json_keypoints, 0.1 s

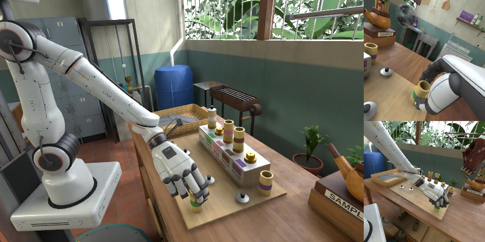R 525 -83 84, 31 -12 -94, 45 -86 26, 49, tips 21 30 177, 34 101 178, 9 99 178, -14 58 94, -30 55 85. Base. Camera 518 -566 568, -3 91 -42, 100 0 -7
{"arm": {"points": [487.6, -68.6, 196.9, 509.5, -53.3, 74.9, 540.2, -112.6, 92.6], "thumb": [21.5, 29.6, 176.7], "index": [33.9, 100.8, 178.0], "middle": [9.3, 99.2, 178.2], "ring": [-13.9, 57.5, 94.3], "little": [-30.1, 55.3, 84.6]}, "base": [0.0, 0.0, 0.000]}

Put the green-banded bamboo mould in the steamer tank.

{"arm": {"points": [487.4, -68.6, 194.7, 511.2, -56.8, 73.7, 538.3, -109.1, 89.3], "thumb": [21.5, 33.6, 176.7], "index": [33.9, 95.8, 178.0], "middle": [9.3, 93.2, 178.2], "ring": [-13.9, 57.6, 94.2], "little": [-29.8, 55.2, 84.3]}}
